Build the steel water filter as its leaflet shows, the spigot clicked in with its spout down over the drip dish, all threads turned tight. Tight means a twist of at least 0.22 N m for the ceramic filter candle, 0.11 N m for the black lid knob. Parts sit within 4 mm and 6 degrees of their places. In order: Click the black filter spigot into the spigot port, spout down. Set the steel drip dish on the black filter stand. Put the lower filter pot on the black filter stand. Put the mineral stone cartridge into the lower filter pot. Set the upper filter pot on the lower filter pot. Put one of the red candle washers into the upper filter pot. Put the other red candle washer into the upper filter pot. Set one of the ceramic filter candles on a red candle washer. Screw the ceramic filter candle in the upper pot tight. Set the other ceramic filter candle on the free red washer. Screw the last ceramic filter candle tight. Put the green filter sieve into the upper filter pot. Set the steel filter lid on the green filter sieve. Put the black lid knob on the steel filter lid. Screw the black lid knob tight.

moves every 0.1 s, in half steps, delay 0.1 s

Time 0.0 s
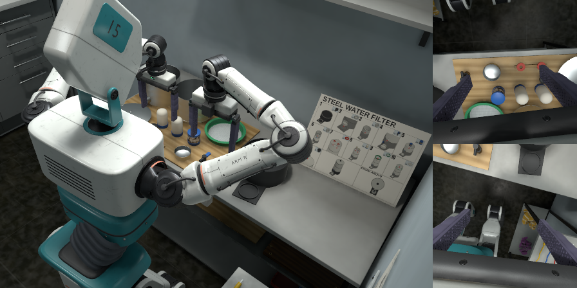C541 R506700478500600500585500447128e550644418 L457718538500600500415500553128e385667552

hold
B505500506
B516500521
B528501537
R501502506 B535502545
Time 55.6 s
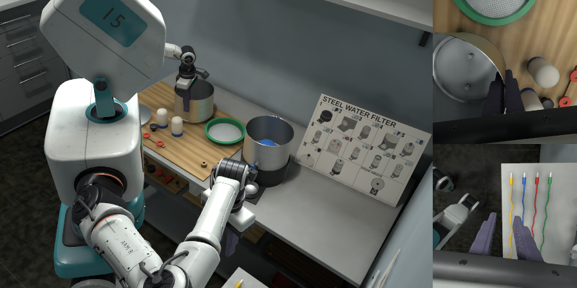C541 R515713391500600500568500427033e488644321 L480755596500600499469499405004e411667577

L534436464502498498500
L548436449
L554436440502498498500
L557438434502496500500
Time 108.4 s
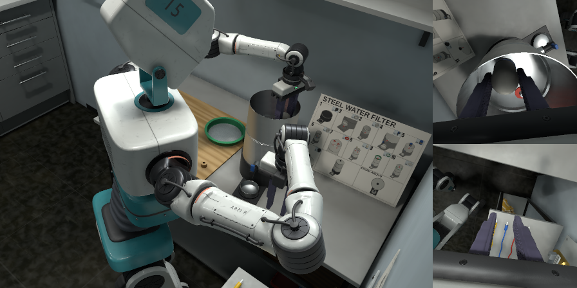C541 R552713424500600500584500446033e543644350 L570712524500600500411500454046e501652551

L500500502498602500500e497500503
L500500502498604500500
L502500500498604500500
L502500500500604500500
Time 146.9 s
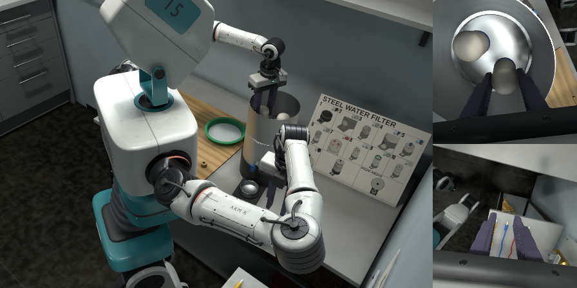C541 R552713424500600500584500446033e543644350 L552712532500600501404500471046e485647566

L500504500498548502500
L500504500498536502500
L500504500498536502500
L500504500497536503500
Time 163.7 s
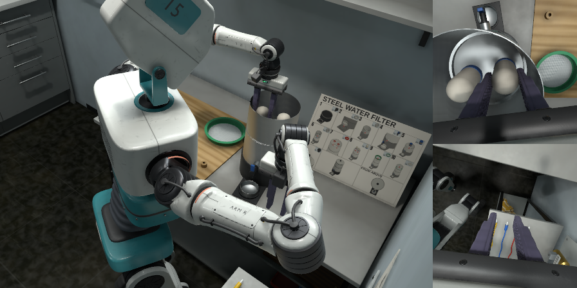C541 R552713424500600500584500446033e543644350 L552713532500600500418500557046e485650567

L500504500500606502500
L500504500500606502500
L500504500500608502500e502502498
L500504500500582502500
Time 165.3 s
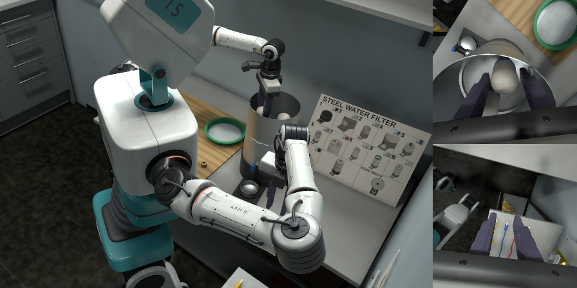C541 R552713424500600500584500445033e543643350 L552713533499600500472499596056e486652567

L500500500500398500500e498486498
L500500500500398500500
L500500500500398500500
L500500500500398500500
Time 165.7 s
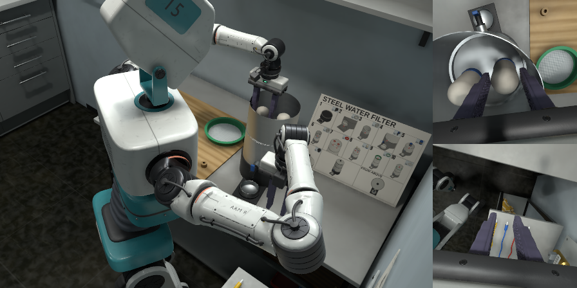C541 R552713424500600500584500445033e543644350 L552713532499600500408499539056e486649567

L498500500502398500500
L498500500502398500500
L500500500500398500500e498488498
L502500500500398500500
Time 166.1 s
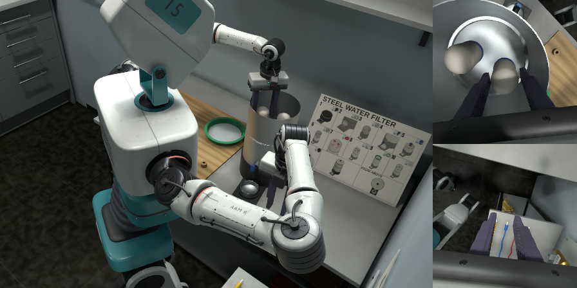C541 R552713424500600500584500445033e543644350 L552713532499600500404499472056e486648566

L500500500500400500500
L500500500502400500500
L500500500502398500500e497482495
L500500500500398500500
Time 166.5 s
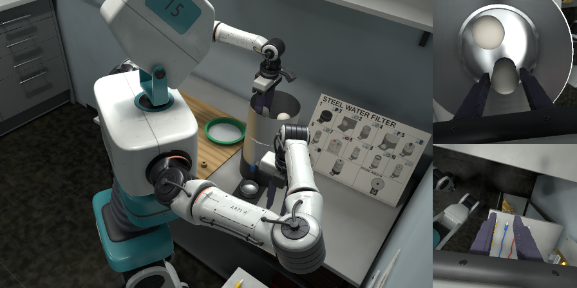C541 R552713424500600500584500446033e543644350 L552713532499600500451499413056e485646566

L500500500500398500500
L500500500502398500500
L500500500502398500500
L500498500502398500500
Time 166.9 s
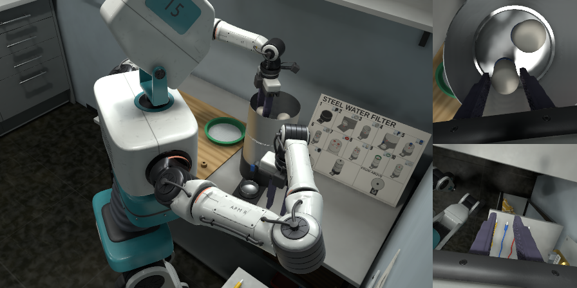C541 R552713424500600500584500446033e543644350 L552713532499600500528500404056e485643565

L500500500502398500500
L500500500500398500500e497480493
L500500500500406498500
L500498500502442500500
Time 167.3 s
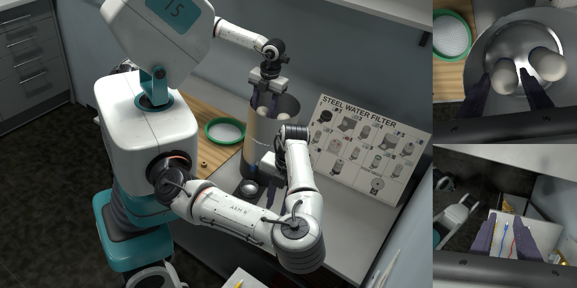C541 R552713424500600500584500446033e543644350 L552713532499600500588501452056e485640564

hold
L500500500500498500500
hold
L500500500500500500460
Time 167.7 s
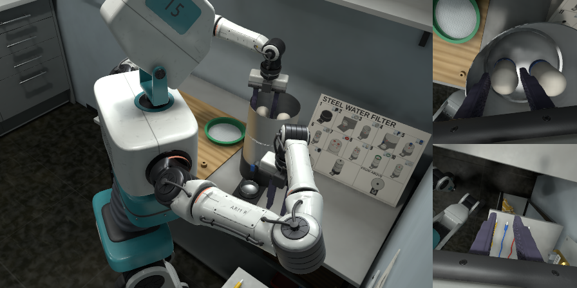C541 R552713424500600500584500446033e543644350 L552713532499600500597501476056e485638563

L500500500500500500460
L500500500500500500460
L500500500500500500460
L500500500500500500490
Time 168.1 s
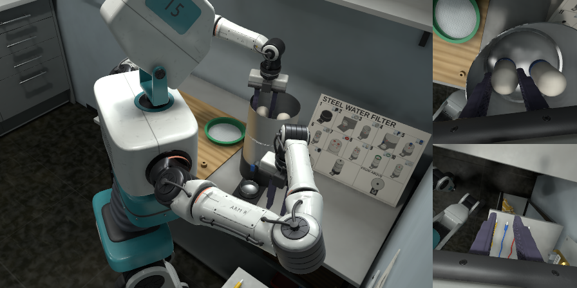C541 R552713424500600500584500446033e543644350 L552713532499600500597501476046e485638563

L500500500500500500490
L500502500500500500490
L500510500
L500518500500508500500
L500520500500546500500
L500520500498586500500
L500520500498604500500
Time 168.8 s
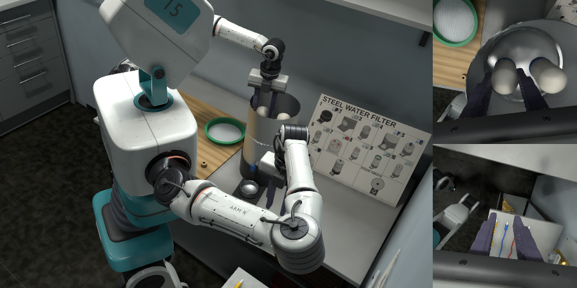C541 R552713424500600500584500446033e543644350 L552713532499600500593501462046e485639563

L500520500498608500500
L500520500498608500500
L500520500498608502500e498518508
L500520500498608502500e501518506
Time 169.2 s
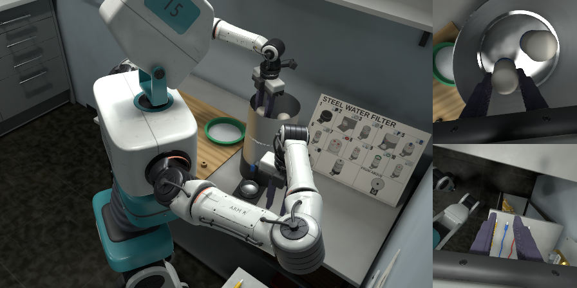C541 R552713424500600500584500446033e543644350 L552713532499600501528501404046e485643565

L500520500498608502500e501518506
L500520500498608502500
L500520500498608502500
L500520500497608503500
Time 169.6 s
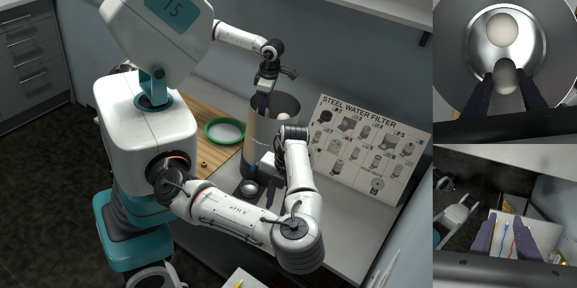C541 R552713424500600500584500445033e543644350 L552713532500600501458501409046e485645565

L500520500497608503500
L500520500497608503500
L500520500497610503500e504512501
L500520500499608504500e504514501
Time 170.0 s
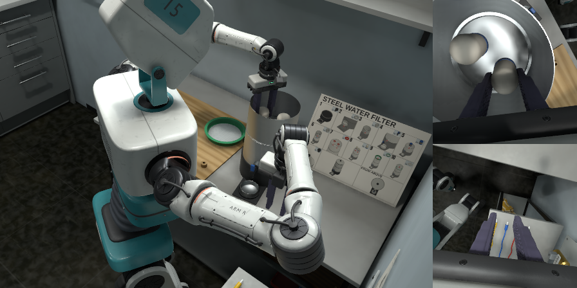C541 R552713424500600500584500446033e543644350 L552713532501600501405501469046e485648567

L500520500499608504500e506520501
L500520500499608504500e504516501
L500520500499604504500
L500520500501586504500
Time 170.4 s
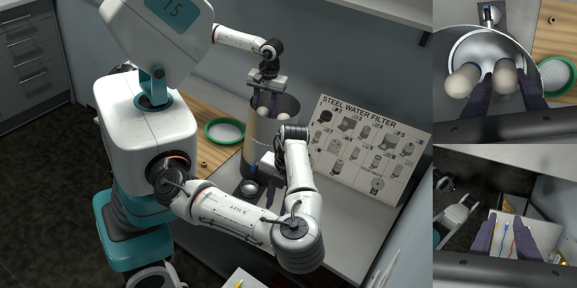C541 R552713424500600500584500446033e543644350 L552713532501600500413501549046e485649567

L500520500501564504500
L500520500501544504500
L500520500501530504500
L500520500502518502500
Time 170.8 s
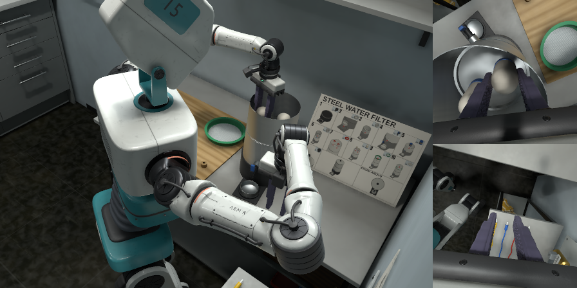C541 R552713424500600500584500445033e543644350 L552713532500600499447501585046e486651567

hold
hold
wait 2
L500512500
L500504500
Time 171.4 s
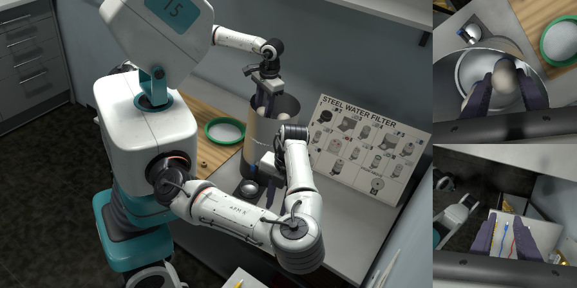C541 R552713424500600500584500446033e543644350 L552713532500600499452501588046e486651567

L500504502502506502500
L500504502502508502500
L498504502502508502500
L498504502502506502500
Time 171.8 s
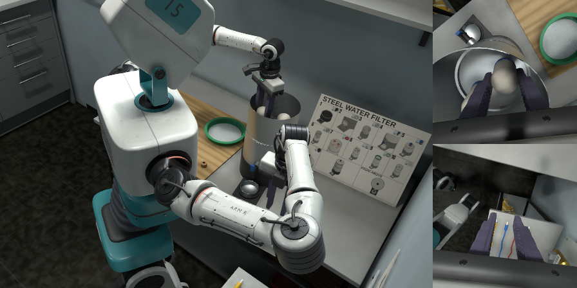C541 R552713424500600500584500445033e543644350 L552713533500600499455501589046e486651567

hold
L498504502502504502500
hold
hold
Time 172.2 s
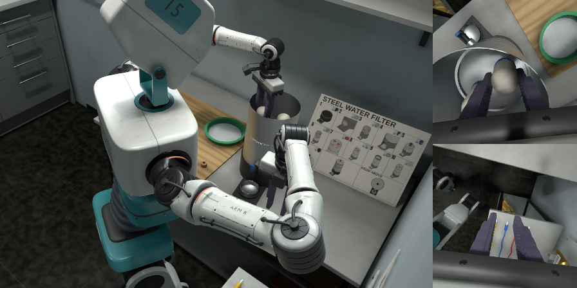C541 R552713424500600500584500446033e543644350 L552713533500600499456501590046e486651567

L498502500502502502510
L498500500502500502500
hold
hold
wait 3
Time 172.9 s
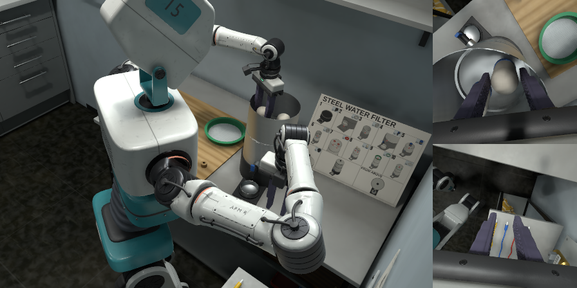C541 R552713424500600500584500446033e543644350 L552713533499600500456500590056e486651567

hold
hold
L500474500
L500446500
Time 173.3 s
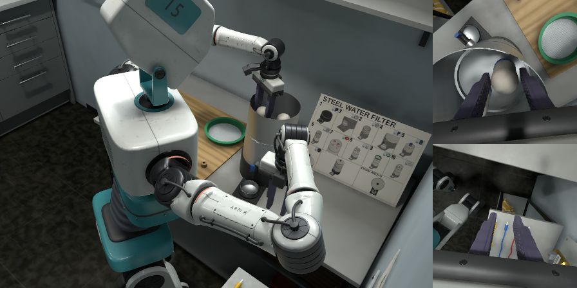C541 R552713424500600500584500446033e543644350 L552713533499600500456500590055e486651567

L500420500
L500402500
L499400504e498450481
L494410509e492444482
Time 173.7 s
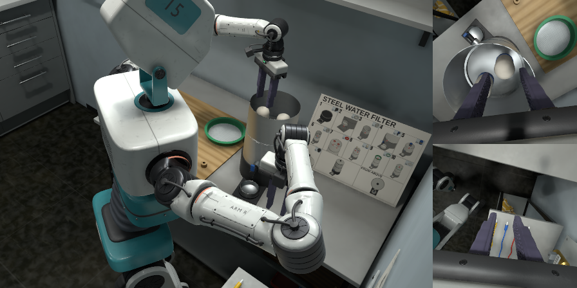C541 R552713424500600500584500445033e543644350 L552694533499600500456500590056e486644564

L482434527500498500500e476454497
L470462547500496500500e461476518
L455494566500494500500
L448516579500492500500
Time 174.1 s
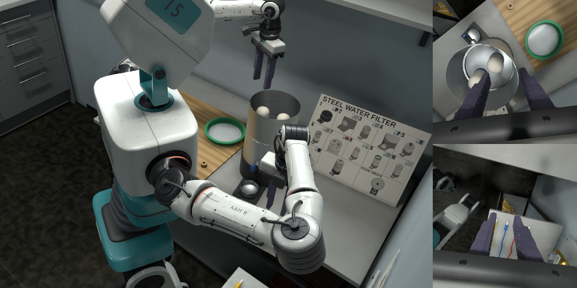C541 R552713424500600500584500446033e543644350 L547681540500600500454500589056e481635564

L445528584500492500500
L446534581500492500500
L455550568500494500500
L464568554502496502500
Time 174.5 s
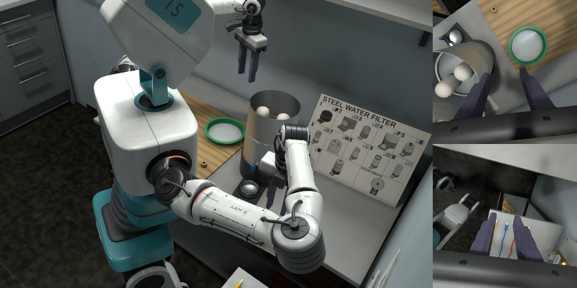C541 R552713424500600500584500446033e543644349 L535688558500600499449501586056e467640575

L467582548502494502500e454534525
L469590549500494500500
L467592548500496500500
L467594548500496500500
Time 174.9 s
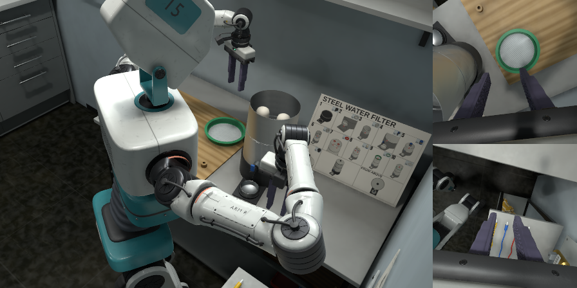C541 R552713424500600500584500445033e543644349 L528707569500600500446500584056e456649581

L469594549500496500500
L469594549500496500500
L469594549502496498500
L467594548502494498500
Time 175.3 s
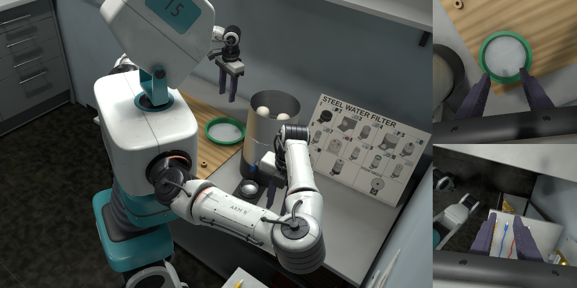C541 R552713424500600500584500445033e543644349 L521728580500600500443500582056e447658585

L468592546
L469592549500496500500
L470588547500494500500
L472582543
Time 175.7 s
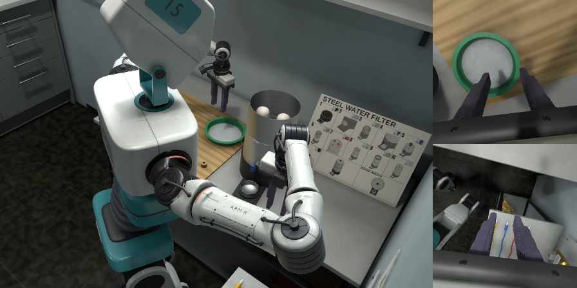C541 R552713424500600500584500445033e543644350 L514749591500600500440500580056e441665586

L479566530
L488544518500498498500
L496522507
hold
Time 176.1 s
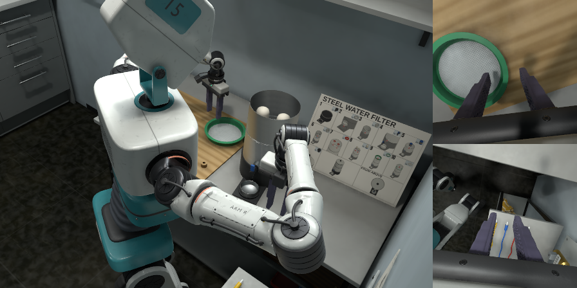C541 R552713424500600500584500446033e543644350 L510762597500600500439500579056e440670586

hold
hold
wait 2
L500506500502500500470
L500514500
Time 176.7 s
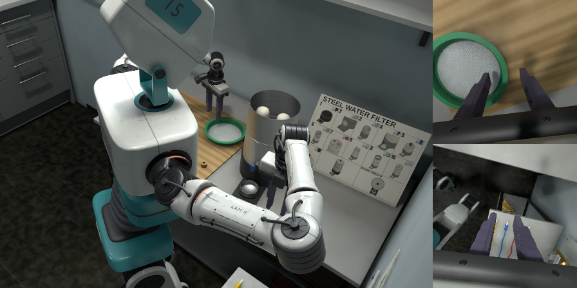C541 R552713424500600500584500446033e543644350 L510763597500600500439500579056e440670586

L500516498
L502516500
L502520500
L500522500
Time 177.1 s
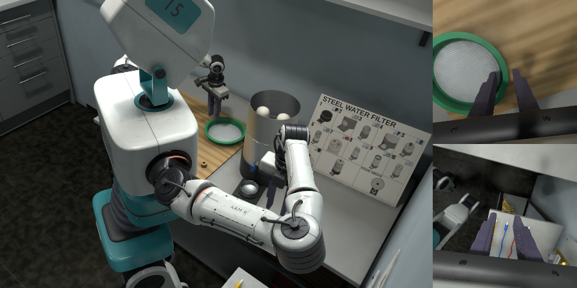C541 R552713424500600500584500446033e543644350 L510766597500600501439500579026e441671585

L500522500
L500522500
hold
hold
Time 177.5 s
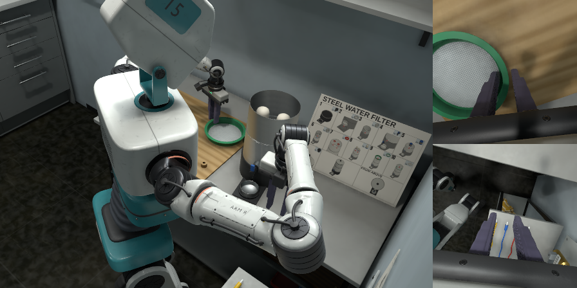C541 R552713424500600500584500446033e543644350 L510771597500600501439500579026e442673585

L500500500
hold
L500500500500500500474
L500500500
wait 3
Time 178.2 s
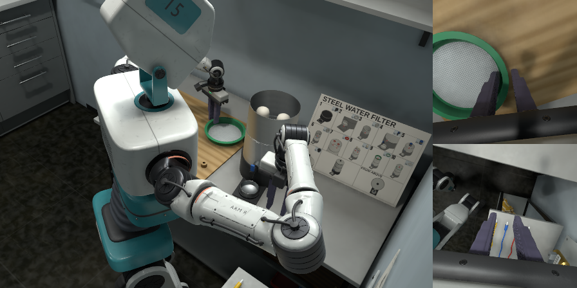C541 R552713424500600500584500445033e543644350 L510771597500600501439500579022e442673585

hold
hold
hold
L500478498e498484502
L503450497
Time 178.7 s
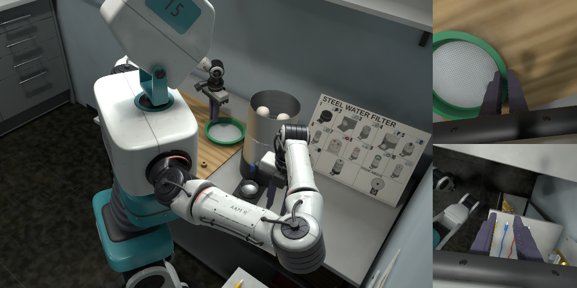C541 R552713424500600500584500445033e543644350 L510770597500600501439500579011e442673585

L505424495
L506408493
L506400491
L508398491
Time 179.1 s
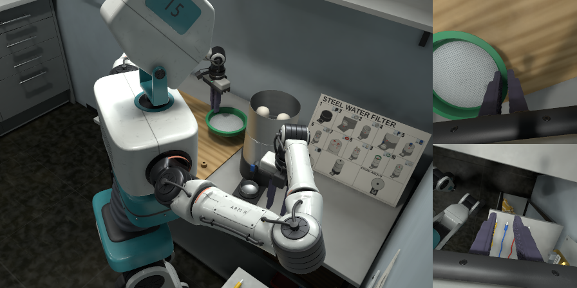C541 R552713424500600500584500445033e543644350 L511752595501600501439499579011e439667586

L508398491
L506398491
L506398491
L508396491e515466497
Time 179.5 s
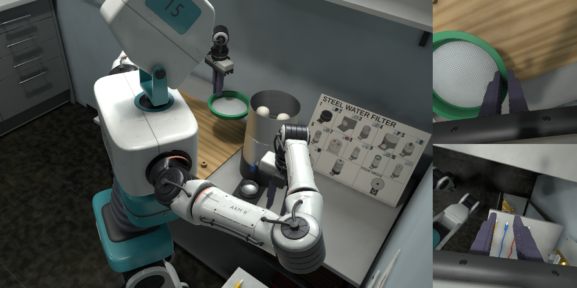C541 R552713424500600500584500445033e543644350 L512729593501600501439500579011e437662586

L508396491
L508398491
L506398491
L508400491
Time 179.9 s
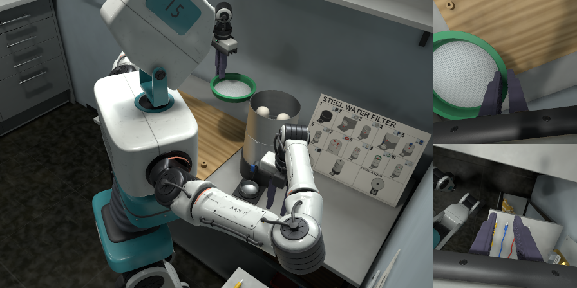C541 R552713424500600500584500445033e543644350 L514706592500600501439500579011e440655585

L511410486
L517424479
L528450463
L540474445e541474488
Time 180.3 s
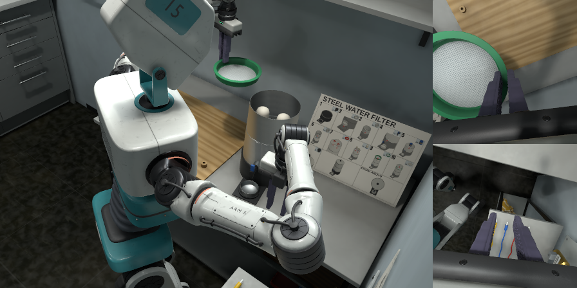C541 R552713424500600500584500446033e543644350 L517688588500600501439500579011e446648583

L552488429e546466483
L560496421e552464478
L561498417e556472475
L561498417
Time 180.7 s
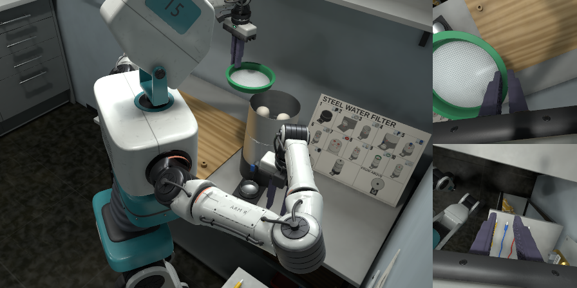C541 R552713424500600500584500446033e543644350 L529685571499600501439499579011e456642579

L563498417
L561498417498500500500
L555500424
L546504436
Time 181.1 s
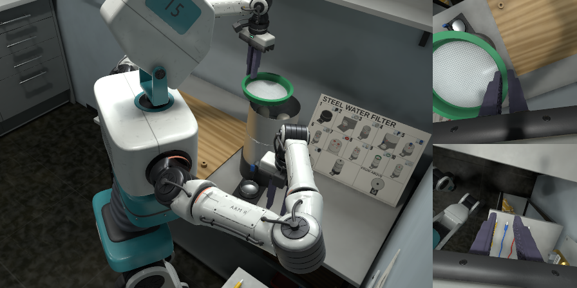C541 R552713424500600500584500445033e543644350 L542685553499600501439499579011e471638572

L531514460
L517522479
L506516493
L500506498
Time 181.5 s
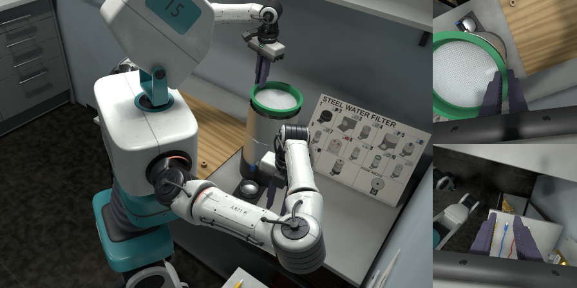C541 R552713424500600500584500446033e543644350 L548688545500600501439499579011e479638567

hold
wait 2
L500504502
L500508502498500498500
L500510500e493498505
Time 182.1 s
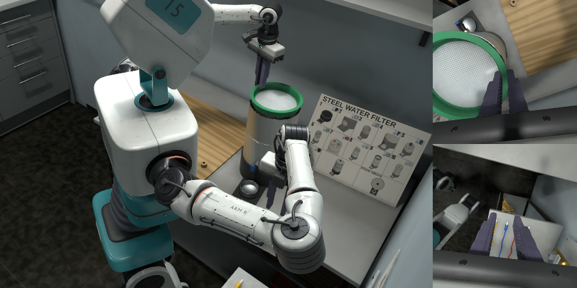C541 R552713424500600500584500445033e543644350 L548689545500600501439499579011e479639568

L500510500
L500508500
L500510500
L500510500
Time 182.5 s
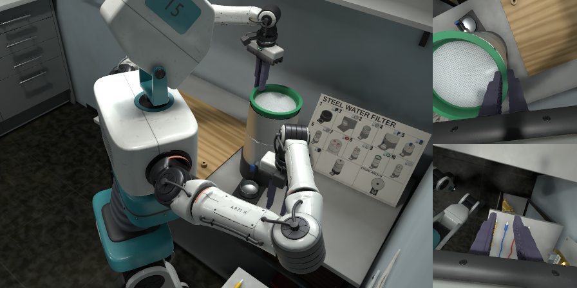C541 R552713424500600500584500445033e543644350 L548691545501600500439500579011e478639568

L500512500
L500512500
L500510500
L500510500
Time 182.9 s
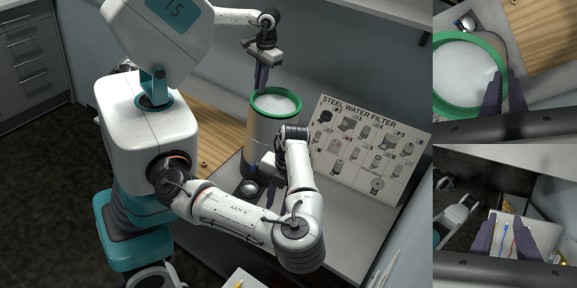C541 R552713424500600500584500446033e543644350 L548694545501600500439500579011e478640569

L500510500
L500508500
L500506500
L500504500
